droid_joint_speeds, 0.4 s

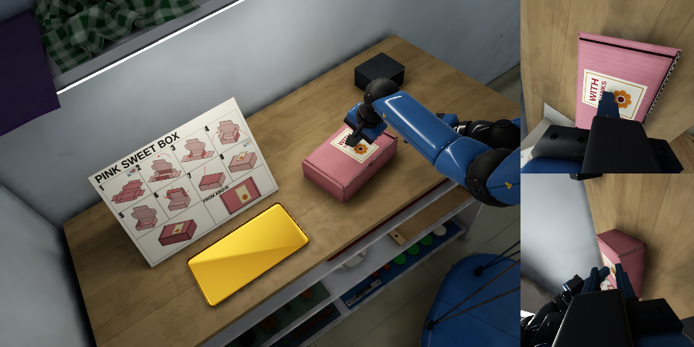R joints -30 -21 96 107 28 -3, 464 -115 115, 93 0 -36, -36 9 -93, 30. L joints -30 24 64 -6 -69 -72, 586 -47 94, 33 -8 -94, -92 21 -34, 0. Torso joints 823. Base. Camera 257 604 927, 47 -41 -78, -80 -56 -19

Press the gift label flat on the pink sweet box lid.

[0.00, -0.01, 0.01, 0.00, 0.00, 0.00, 0.68, -0.01, -0.04, 0.04, 0.00, 0.00, 0.01, 1.00, 0.000, 0.000, 0.000, 0.000]
